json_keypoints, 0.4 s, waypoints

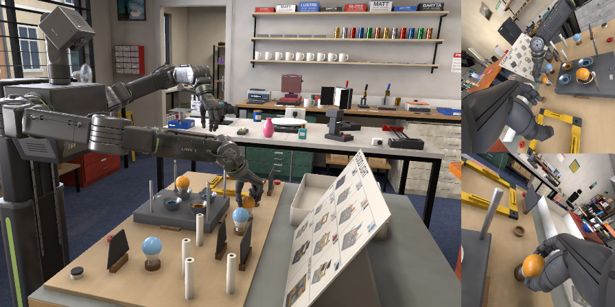R 681 -6 69, 0 0 -100, 64 77 0, 38, tips 13 13 104, 20 64 106, 5 64 105, -8 34 54, -18 33 49. L 490 196 249, 0 -1 -100, -73 68 0, 49, tips 13 -9 104, 20 -70 105, 5 -70 106, -8 -34 55, -18 -32 50. Base. Camera 860 -964 476, -23 94 -26, 97 25 3
{"right": {"points": [680.7, -6.1, 188.8, 661.9, -28.7, 68.8, 699.2, 16.1, 68.7], "thumb": [12.9, 13.4, 104.4], "index": [20.1, 63.9, 105.5], "middle": [5.2, 64.5, 105.1], "ring": [-8.0, 34.1, 54.0], "little": [-18.0, 32.7, 48.9]}, "left": {"points": [490.2, 196.4, 368.8, 465.2, 219.2, 248.6, 515.6, 172.2, 249.0], "thumb": [13.2, -8.5, 104.4], "index": [20.1, -69.7, 105.4], "middle": [5.3, -70.3, 105.6], "ring": [-8.1, -34.1, 55.0], "little": [-17.9, -32.5, 49.8]}, "base": [0.0, 0.0, 0.000]}

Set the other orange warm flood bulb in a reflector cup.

{"right": {"points": [677.1, -8.1, 214.9, 663.7, -25.1, 94.9, 690.1, 8.4, 94.8], "thumb": [13.8, 28.1, 101.6], "index": [19.2, 54.9, 103.6], "middle": [5.2, 55.4, 103.2], "ring": [-8.0, 34.0, 51.3], "little": [-16.7, 32.7, 46.7]}, "left": {"points": [490.1, 196.4, 368.8, 465.0, 219.4, 248.6, 515.7, 172.1, 249.0], "thumb": [13.6, -8.3, 104.4], "index": [20.1, -69.9, 105.4], "middle": [5.3, -70.5, 105.7], "ring": [-8.1, -34.1, 55.2], "little": [-17.5, -32.7, 49.4]}}
